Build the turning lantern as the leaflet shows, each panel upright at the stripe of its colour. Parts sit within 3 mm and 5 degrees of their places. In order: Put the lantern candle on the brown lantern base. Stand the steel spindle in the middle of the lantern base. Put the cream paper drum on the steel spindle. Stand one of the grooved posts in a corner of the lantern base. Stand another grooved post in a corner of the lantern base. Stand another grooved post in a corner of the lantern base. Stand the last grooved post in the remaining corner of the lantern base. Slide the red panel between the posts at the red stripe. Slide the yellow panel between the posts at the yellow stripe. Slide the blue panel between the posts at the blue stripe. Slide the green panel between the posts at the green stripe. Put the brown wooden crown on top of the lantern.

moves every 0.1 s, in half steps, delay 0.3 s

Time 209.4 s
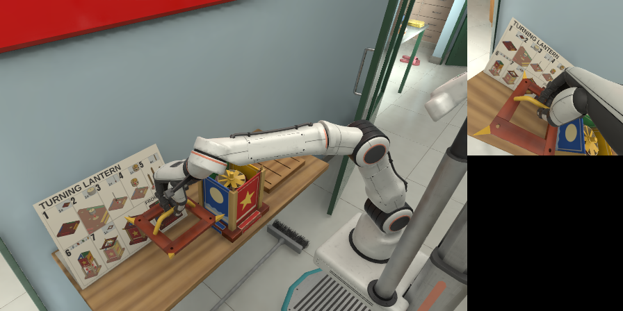C538 R463671419498600500427499568007t521551676i534579678m508580678r485560580l469559572e592620426

R555440572502500501500
R560456576
R563466579
R566478583
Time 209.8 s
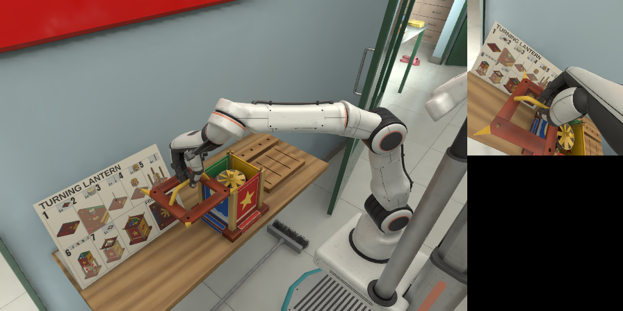C538 R474657433497600500427498568007t521551676i534579678m508580678r485560580l469559572e604614432

R568488583
R571498582
R570504579
R561512568
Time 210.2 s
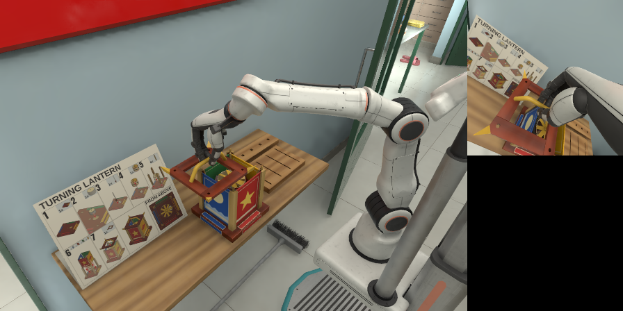C538 R490652454497600500427498568007t521551676i534579678m508580678r485560580l469559572e619610437

R549520553
R530526534
R516526516
R505516504
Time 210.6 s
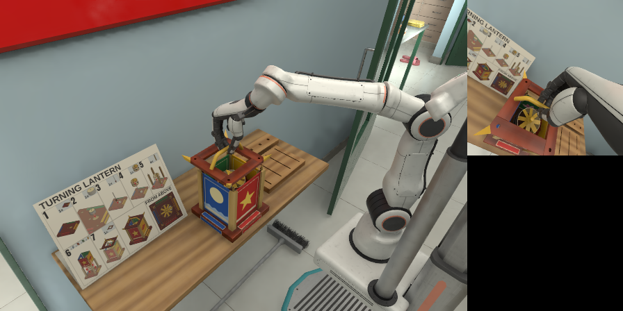C538 R501655466497600500427498568007t521551676i533579678m508580678r485560580l469559572e632609437

hold
hold
hold
R504508501
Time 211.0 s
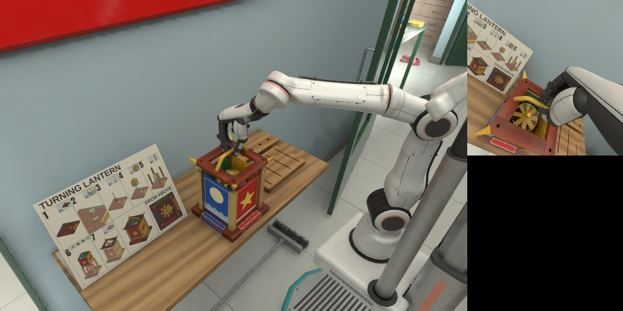C538 R502659468497600500427498568007t521551676i533579678m508580678r485560580l469559572e634609437

R504516501499500502500
R501518503
R501516503
R504516501
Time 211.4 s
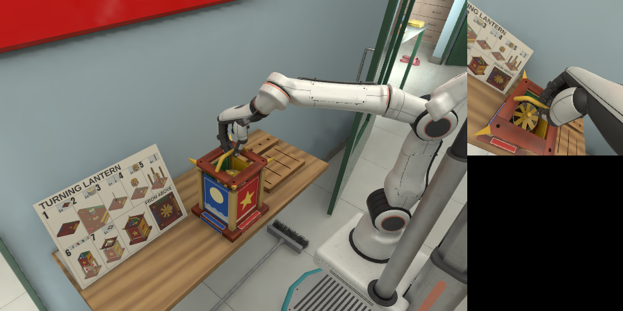C538 R502662468497600500427498568007t521551676i533579678m508580678r485560580l469559572e634609437

R504514499
R502512501
R502510501
R502504501
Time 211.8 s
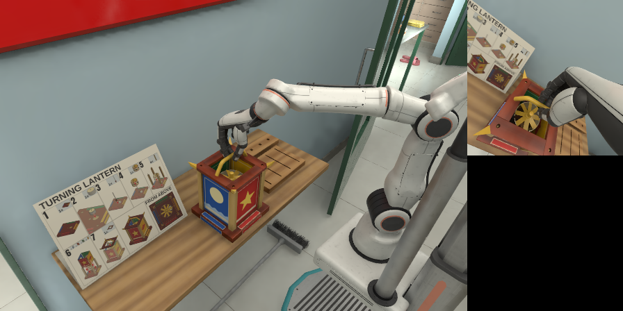C538 R502666468497600500427498568007t521551676i533579678m508580678r485560580l469559572e635609437

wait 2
R504500501t501507498i499496499m500496498
Rt500499500i500499500m500499500
Ri500501500m500501500
Rt500499500i500502500m500502500
Rt500499500i500503500m500503500
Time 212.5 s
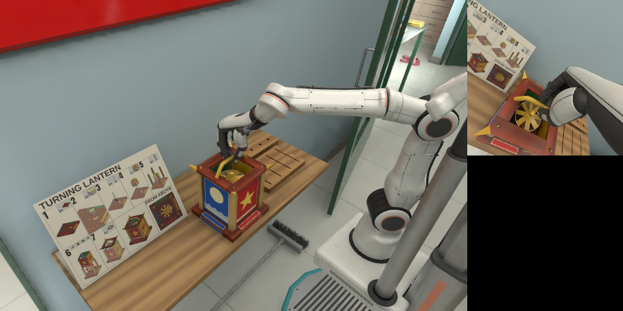C538 R502667468497600500427497568008t521551676i533580678m508580678r485560580l469559572e635609437

Rt500498500i500503500m500503500
R502498501t500492500i500510500m500509500r500500504l501498504
Rt500487500i500514500m500513500r500498505l500498504
Rt501483500i500517500m500517500r501496506l501497508
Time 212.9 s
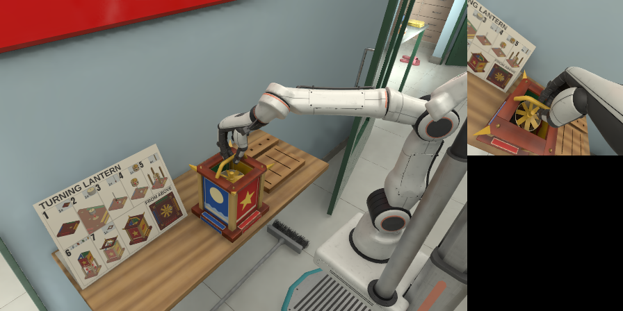C538 R502668468497600500427497568013t521548677i534582678m509583678r485560580l469559572e635609437

Rt501482500i500517500m500517500r500498508l500499505
Rt500482500i500517500m500517500l501500505
Rt500482500i500517500m500517500r500501505l501500502
Rt500482500i500517500m500517500r500500503l501500502
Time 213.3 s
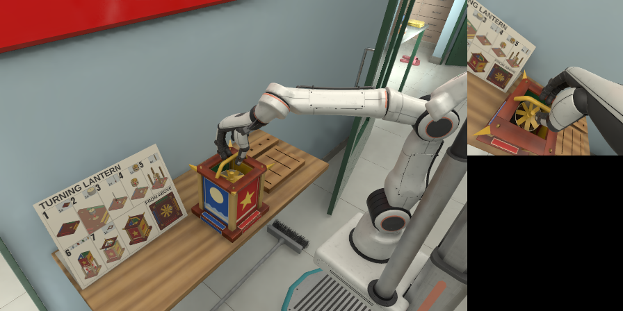C538 R502667468497600500427497568050t521530677i534602678m509602678r486557587l469556580e635609437

Rt500487500i500514500m500514500r500500503l500500502
Rl500500502
hold
Rl501499501
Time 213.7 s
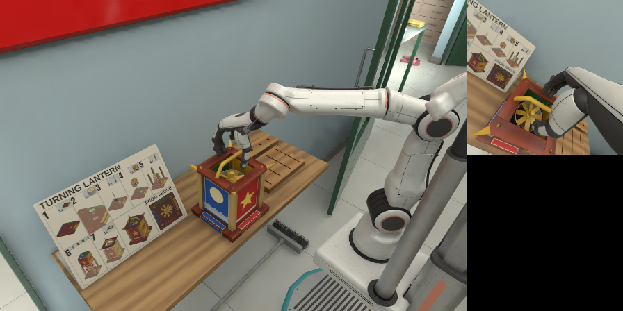C538 R502667468497600500427497568094t521508677i534623679m509623678r486557593l469556583e635609437

hold
R502482501
R502452501
R505428498
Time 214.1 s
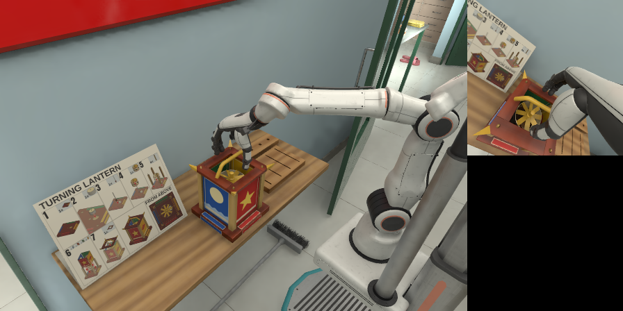C538 R502667468497600500427497568099t521506677i534627679m509627678r486557594l470555584e635609437

R512422491
R524426481
R539436467
R552448455
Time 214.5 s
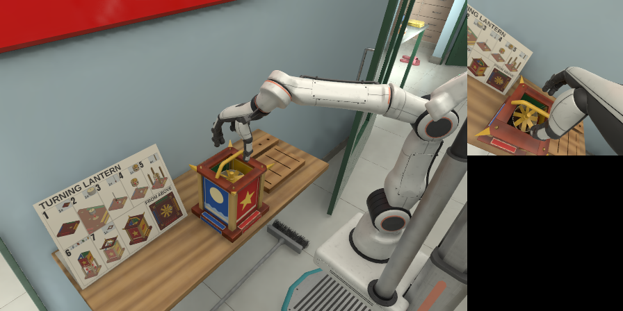C538 R503654467496600500427497568099t521506677i534627679m509627678r486557594l470555584e635609437

R558456448
R556460450
R549466458
R534478470
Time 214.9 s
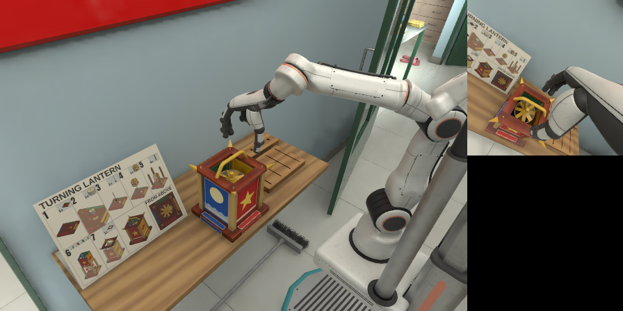C538 R513642458496600501427497568099t521506677i534627678m509627678r486557594l470555584e643609437

R515490486
hold
R501502503
hold
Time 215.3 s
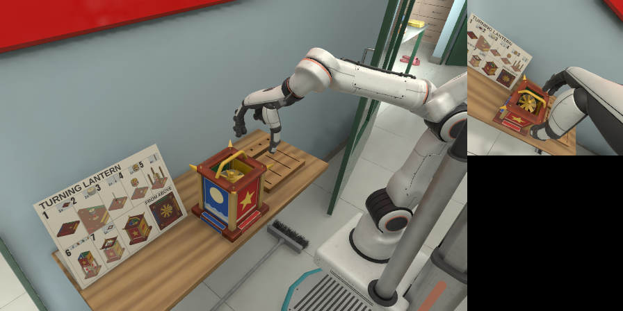C538 R521637451496600501427497568099t521506677i534627678m509627678r486557594l470555584e648610438

R502500501500500500500
hold
hold
hold
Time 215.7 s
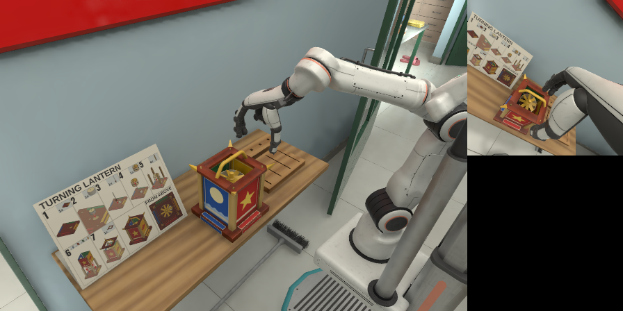C538 R521637451497600500427497568099t521506677i534627678m509627678r486557594l470555584e647610438

hold
hold
hold
hold
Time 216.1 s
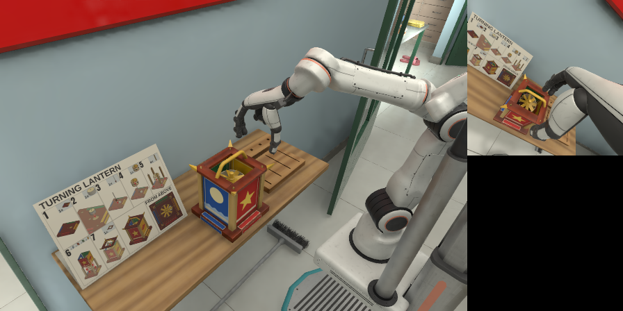C538 R521637451497600500427497568099t521506677i534627678m509627678r486557594l470555584e647610438

hold
hold
hold
hold
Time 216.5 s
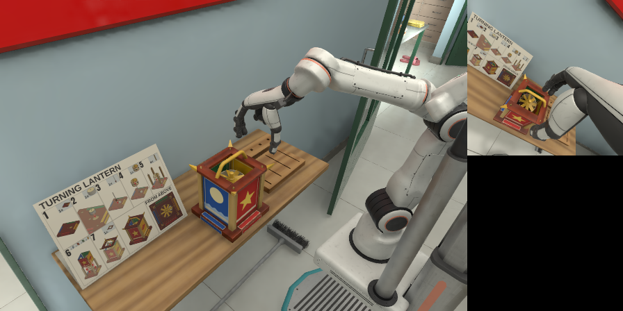C538 R521637451497600500427497568099t521506677i534627678m509627678r486557594l470555584e647610438

done
